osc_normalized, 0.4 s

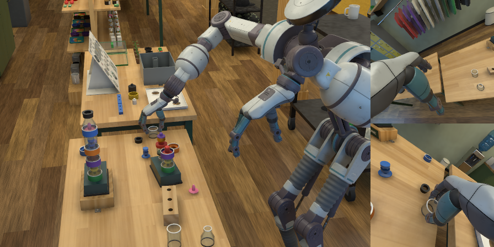R 570 -568 42, 0 0 -100, 94 -34 0, 43, tips 21 25 153, 33 88 155, 9 88 154. L 662 458 502, 1 0 -100, -100 0 -1, 119, tips 22 14 152, 30 -130 154, 6 -130 154. Base. Camera 1311 1374 1123, -38 -81 -45, -90 43 -1

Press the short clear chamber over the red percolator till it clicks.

[0.017, 0.035, 0.298, 0.000, 0.000, 0.000, 0.53, 0.000, 0.000, 0.000, 0.000, 0.000, 0.000, 0.000, 0.000, 0.000, 0.000, 0.000, 0.000, 0.000, 0.000, 0.000, -1.00, 0.000, 0.000, 0.000, 0.000, 0.000, 0.000, 0.000, 0.000, 0.000, 0.000, 0.000, 0.000]
